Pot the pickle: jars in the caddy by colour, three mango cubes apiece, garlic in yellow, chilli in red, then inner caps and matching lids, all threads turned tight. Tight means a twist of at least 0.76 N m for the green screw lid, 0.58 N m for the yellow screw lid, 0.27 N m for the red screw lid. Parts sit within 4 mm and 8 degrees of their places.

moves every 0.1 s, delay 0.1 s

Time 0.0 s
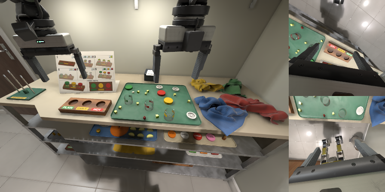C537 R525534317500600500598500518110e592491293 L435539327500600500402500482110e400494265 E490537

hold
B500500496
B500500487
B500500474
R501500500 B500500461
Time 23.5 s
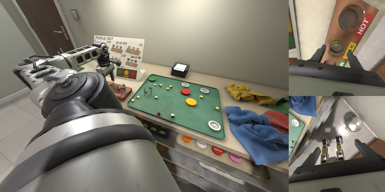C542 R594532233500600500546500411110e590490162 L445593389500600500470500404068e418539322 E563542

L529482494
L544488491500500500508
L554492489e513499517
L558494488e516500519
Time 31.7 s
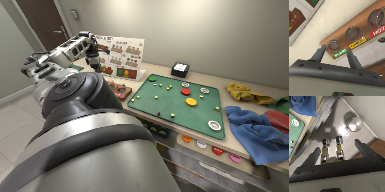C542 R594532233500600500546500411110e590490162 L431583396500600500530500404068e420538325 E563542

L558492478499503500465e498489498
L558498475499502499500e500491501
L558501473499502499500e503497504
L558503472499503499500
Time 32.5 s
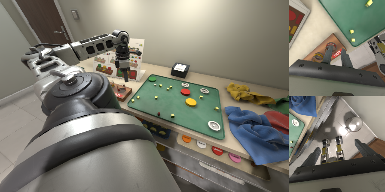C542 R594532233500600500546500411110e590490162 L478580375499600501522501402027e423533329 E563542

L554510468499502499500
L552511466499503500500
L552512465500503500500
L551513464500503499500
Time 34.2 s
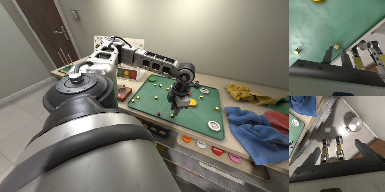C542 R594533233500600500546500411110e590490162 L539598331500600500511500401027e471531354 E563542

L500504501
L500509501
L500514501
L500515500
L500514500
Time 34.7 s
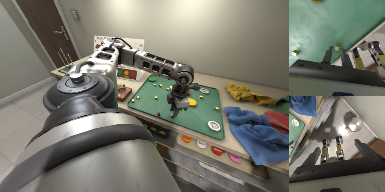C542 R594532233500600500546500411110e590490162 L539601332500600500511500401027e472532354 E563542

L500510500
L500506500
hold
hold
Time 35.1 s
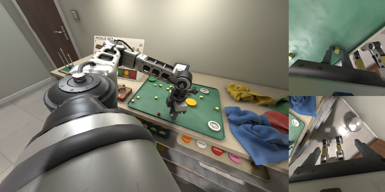C542 R594532233500600500546500411110e590490162 L539606332500600500511500401027e472534354 E563542

L500499500500500500483
hold
hold
hold
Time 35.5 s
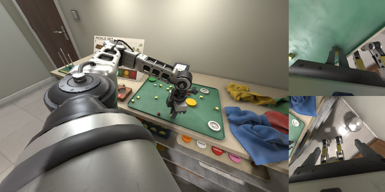C542 R594532233500600500546500411110e590490162 L539606332500600500511500401012e472534354 E563542

hold
hold
L499493501
L497486504500499500500
L487482514500495500500
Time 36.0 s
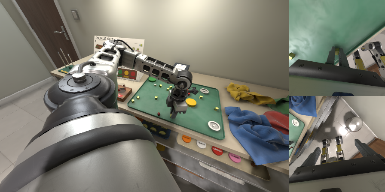C542 R594533233500600500546500411110e590490162 L539605332500600500511500401013e472533354 E563542

L475482526500491500500
L463483536500487500500
L455483541500484500500
L451484542500482500500
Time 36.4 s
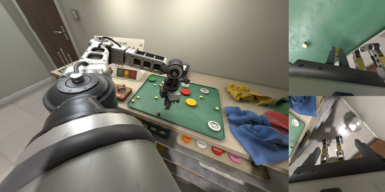C542 R594533233500600500546500411110e590490162 L529597342500600500523500403013e458531351 E563542

L449485541500482500500e452502477
Re500503501 L447487539500481501500e457506475
L445488537500481501500
L444488535500480501500
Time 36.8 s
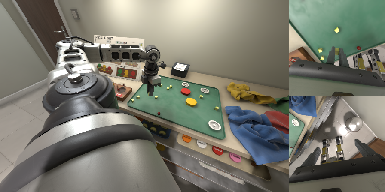C542 R594531233500600500546500411110e590490162 L507590359501600500549500413013e437531341 E563542

L442490533500480501500
L442491532500480500500e477504477
L440492530501481501500e480504479
L439493528501482501500e483502480
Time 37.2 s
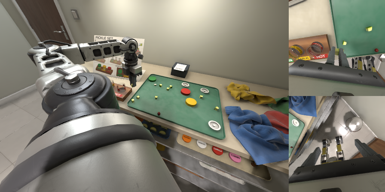C542 R594532233500600500546500411110e590490162 L482585374501600499572499431013e424532331 E563542

L439496525500483501500e487501484
L443501521500485500500e489501485
L450506516500487500500e492501489
L467510510501491501500e495501493
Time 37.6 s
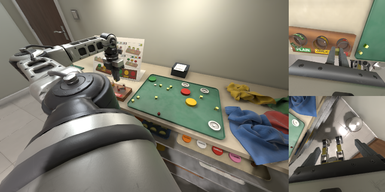C542 R594532233500600500546500411110e590490162 L457584384501600499587499451013e418533323 E563542

L485513504501496501500e498503497
L496509501
hold
L501501500
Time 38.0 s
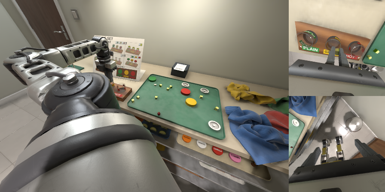C542 R594532233500600500546500411110e590490162 L447588387500600500591500458013e417534321 E563542

hold
hold
L500500500500499500500
hold
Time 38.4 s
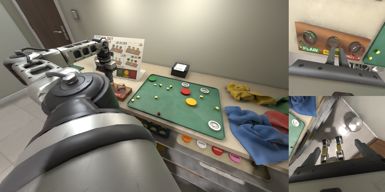C542 R594532233500600500546500411110e590490162 L447588387500600500591500458013e417534321 E563542

hold
L500502500
L500505500500500500517
hold
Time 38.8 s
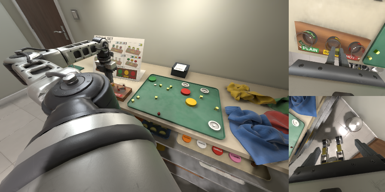C542 R594532233500600500546500411110e590490162 L447589387500600500591500459013e417534321 E563542

hold
hold
L500499500
L502493499500501500500
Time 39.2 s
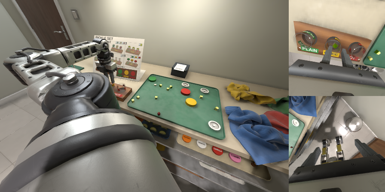C542 R594532233500600500546500411110e590490162 L447590387500600500591500459030e417534321 E563542

L506486497500502500500
L521484491500503500500
L537486484500505500497
L549494478500507500500e505501507
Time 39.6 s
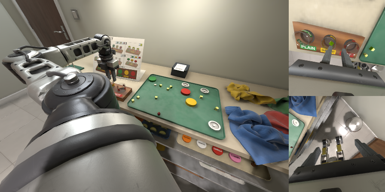C542 R594532233500600500546500411110e590490162 L454584384500600500590500456028e417533321 E563542

L554503475499508500500e509503512
L556510475499508500500e513500517
L555515475499508500500e517499520
L550521477500508500500
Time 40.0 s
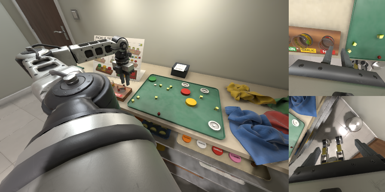C542 R594532233500600500546500411110e590490162 L477586374499600500584501446027e421533326 E563542

L543524480500507499500
L528524486500504499500
L515519493500503499500
L505510498
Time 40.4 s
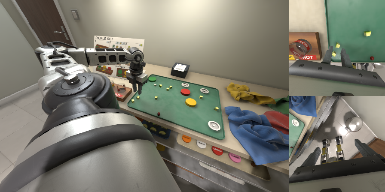C542 R594532233500600500546500411110e590490162 L492596366500600500579500439027e428532334 E563542

L501503500
hold
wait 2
L499504500500499500500
L498509500
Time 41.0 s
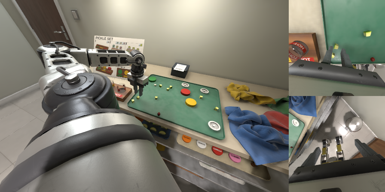C542 R594532233500600500546500411110e590490162 L493598366500600500578500438027e429532335 E563542

L498514500500499500500
L499515500500499500500
L499514500
L500510500
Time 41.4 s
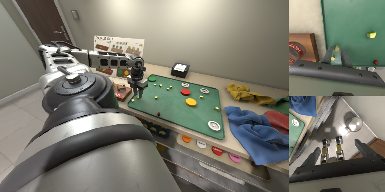C542 R594532233500600500546500411110e590490162 L492603366500600500579500439027e429532335 E563542

L500506500
hold
hold
L500499500500500500484
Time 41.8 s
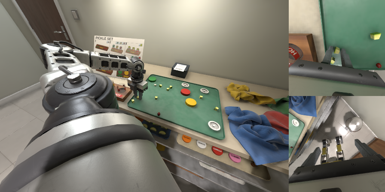C542 R594532233500600500546500411110e590490162 L492606366500600500579500439027e430532336 E563542

hold
L500500500
hold
hold
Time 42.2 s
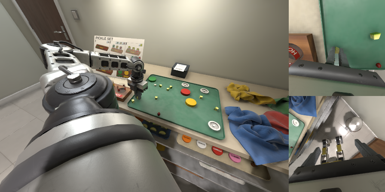C542 R594532233500600500546500411110e590490162 L492606366500600500579500439013e430532336 E563542

L500500500500500500497
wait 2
L500493500e498504498
L499485501
L492475504500497500500
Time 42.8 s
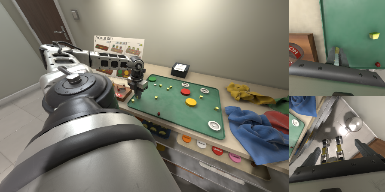C542 R594532233500600500546500411110e590490162 L492603366500600500579500439012e429532336 E563542

L483467508500495500500
L472464514500493500500
L462467519500491500500e486504484
L456474522499491500500e486504484
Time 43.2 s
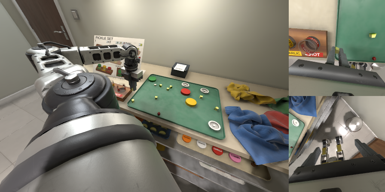C542 R594532233500600500546500411110e590490162 L483590371500600500584500446012e424532331 E563542

L454482523499491500500e488501486
L459494520500493501500e492501490
L468504516500494501500
L482512509
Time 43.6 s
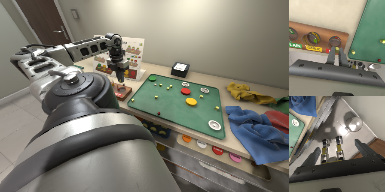C542 R594531233500600500546500411110e590490163 L465583379500600500590500456012e419533325 E563542

L493514503501498500500
L498510501
hold
hold
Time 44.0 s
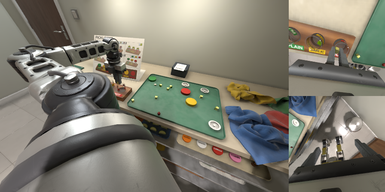C542 R594531233500600500546500411110e590490163 L462588381500600500591500459012e418533323 E563542

hold
hold
L501502499
L501505499500500500518
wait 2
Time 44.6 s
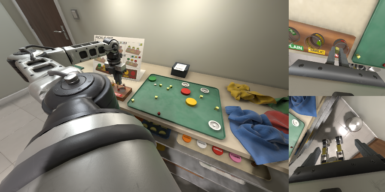C542 R594531233500600500546500411110e590490163 L462589381500600500591500459012e418533323 E563542

hold
L501499500
L505496499
L513492499
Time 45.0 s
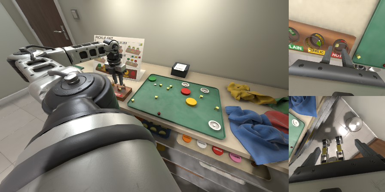C542 R594531233500600500546500411110e590490163 L462589381500600500591500459030e418533323 E563542

L530493497
L547496494501500500503e516502519
L558498493502500499500
L563499493502500499500
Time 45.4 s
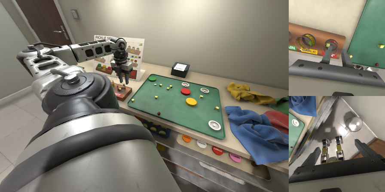C542 R594532233500600500546500411110e590490162 L474587379500600501591500459033e422533329 E563542

L565502492502500499500
L566503492502500499500
L565503492502500498500
L565503492503500498500
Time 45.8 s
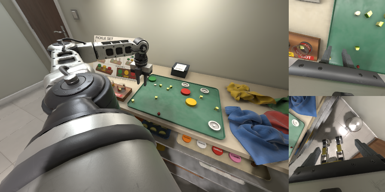C542 R594532233500600500546500411110e590490162 L502587376501600504591500459033e437531341 E563542

L565504492503500498500
L565504493503500498500
Re500500500 L564505493e556496515
L565505493503500499500
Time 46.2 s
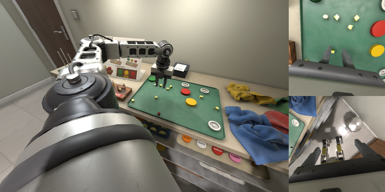C542 R594532233500600500546500411110e590490162 L529589373504600508591500459033e458530351 E563542

L565505493503500498500
L565507492503500498500
L565507493
L564507493502500499500
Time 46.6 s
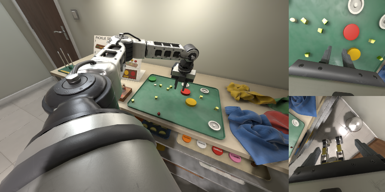C542 R594532233500600500546500411110e590490162 L557592370505599512591500459033e484529354 E563542

L562508493503500498500
L557509494
L542509496502500499500
L526508498
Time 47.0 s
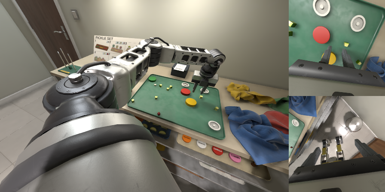C542 R594532233500600500546500411110e590490162 L584595367506599514591500459033e510532347 E563542

L511505500
hold
hold
L500500501
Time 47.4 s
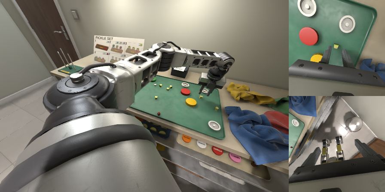C542 R594532233500600500546500411110e590490162 L591597366507599515591500460033e517534343 E563542

hold
hold
hold
L499505501
L498510502
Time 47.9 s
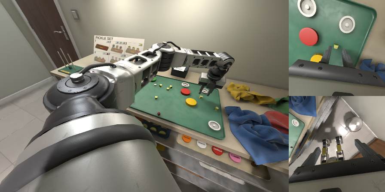C542 R594532233500600500546500411110e590490162 L591597367507599516591500459033e517534343 E563542

L499514503
L500515503
L500513502
L500511501
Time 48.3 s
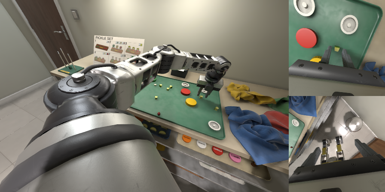C542 R594532233500600500546500411110e590490162 L591602368507599516591500459033e518536343 E563542

hold
L501502500
hold
L500500500500500500477
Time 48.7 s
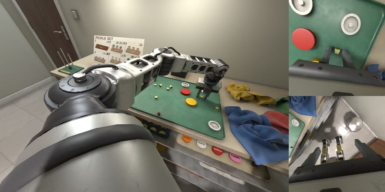C542 R594532233500600500546500411110e590490162 L591605368507599516591500459033e518538343 E563542

hold
hold
hold
hold
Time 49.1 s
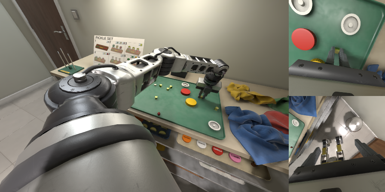C542 R594532233500600500546500411110e590490162 L591605368507599516591500459014e518538342 E563542

L500500500500500500496
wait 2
L499493500
L497485501
L484480504e481485512
L469480506
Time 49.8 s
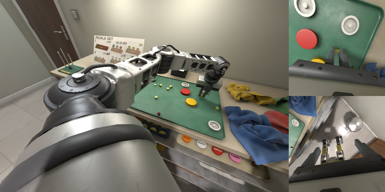C542 R594532233500600500546500411110e590490162 L590601368507598516591500459014e517536343 E563542

L453482510
L444484512
L439487513
L438489513
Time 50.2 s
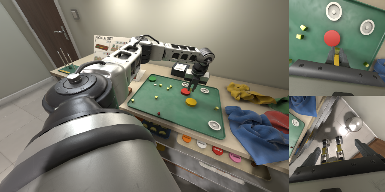C542 R594532233500600500546500411110e590490162 L569593372507598516591500459014e498530352 E563542

L437490513
L437490513
L437491513
L437492513
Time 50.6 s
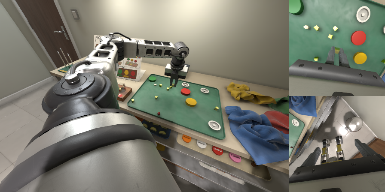C542 R594532233500600500546500411110e590490162 L543589378507598516591500459014e472529354 E563542

L438493513
L438493513
L438494513
L437494513
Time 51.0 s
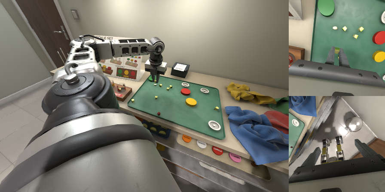C542 R594532233500600500546500411110e590490162 L516586383507598516591500459014e448530348 E563542

L437495512e460506473
L438495513e465509473
L438496513
L438497513
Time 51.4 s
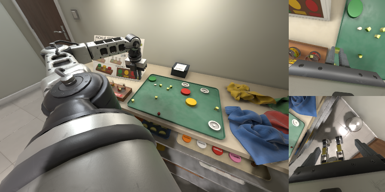C542 R594532233500600500546500411110e590490162 L489584389507599516591500459014e430533336 E563542

L438497513
L438497513500501500500
L437498513e485503481
L438499513e489504485
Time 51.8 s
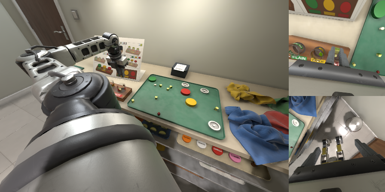C542 R594532233500600500546500411110e590490162 L462583394508599515591499459014e420534326 E563542

L438501513e492504488
L439502513e495501492
L445505511e498501497
L454509509501500501500e500502501
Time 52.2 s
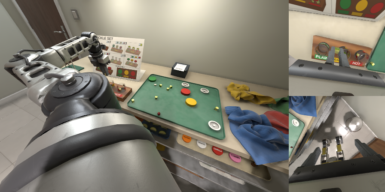C542 R594532233500600500546500411110e590490162 L436583399508599515591499459014e417535321 E563542

L471512506
L488513503
L498508501
L500503501
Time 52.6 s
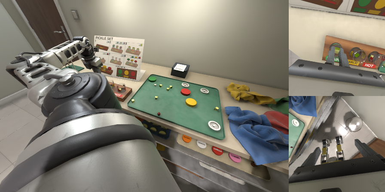C542 R594532233500600500546500411110e590490162 L425588401507599516591500458014e417537321 E563542

hold
hold
hold
L500502500
L500504499500500500516
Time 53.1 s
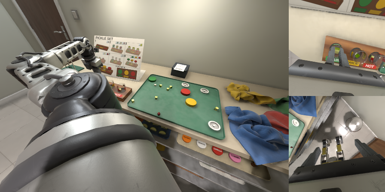C542 R594532233500600500546500411110e590490162 L425589401507598516591500459014e417537321 E563542

hold
hold
hold
L501499500
